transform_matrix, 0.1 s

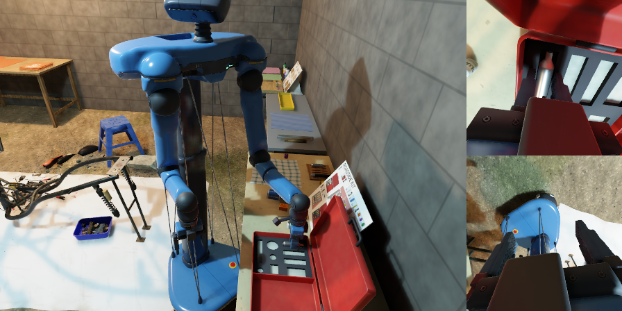R 298 -285 94, 0 0 -100, -34 -94 0, 94. L 519 93 30, 1 1 -100, 69 -72 0, 28. Base. Camera 982 -692 980, -64 58 -51, 66 75 2
right matrix: 0.940 -0.341 0.004 0.298 -0.341 -0.940 -0.001 -0.285 0.004 -0.001 -1.000 0.094; gripper: 0.094
left matrix: 0.723 0.690 0.009 0.519 0.690 -0.723 0.008 0.093 0.012 0.001 -1.000 0.030; gripper: 0.028
base: 0.000 0.000 0.000

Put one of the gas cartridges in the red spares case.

right matrix: 0.940 -0.341 0.004 0.298 -0.341 -0.940 -0.001 -0.285 0.005 -0.001 -1.000 0.094
left matrix: 0.723 0.690 0.010 0.519 0.690 -0.723 0.008 0.093 0.012 0.001 -1.000 0.043
